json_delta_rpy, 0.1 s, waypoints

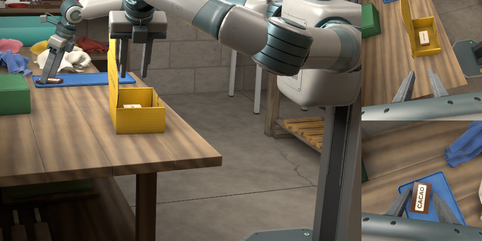R 840 -490 22, 35 -14 -93, -38 -93 0, 64. L 626 218 209, 0 -47 -88, -100 0 0, 40. Base. Camera 816 1655 549, -20 -93 -30, -98 20 3

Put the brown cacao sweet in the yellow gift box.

{"right": {"position": {"x": -0.2, "y": -0.8, "z": -0.4}, "rotation": {"roll": 0.1, "pitch": 0.5, "yaw": 0.0}, "grip": 0.38}, "left": {"position": {"x": -0.3, "y": 0.0, "z": 0.1}, "rotation": {"roll": 0.2, "pitch": 0.2, "yaw": 0.3}}, "base": {"forward": 0.0, "left": 0.1, "turn_left": 0.0}}
